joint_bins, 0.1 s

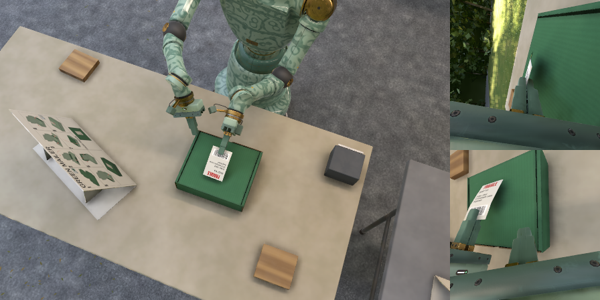R joints 82 3 -46 60 78 -88 53, 718 17 879, 38 46 -80, 29 -88 -37, 0. L joints 48 -6 -16 89 -4 -68 -46, 744 143 878, 93 10 -36, -36 -5 -93, 0. Torso joints 195. Base. Camera 1245 391 2140, -37 -17 -91, -45 89 1

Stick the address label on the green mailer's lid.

128 128 128 128 128 128 128 1 124 129 126 128 124 133 130 0 128 128 128 128
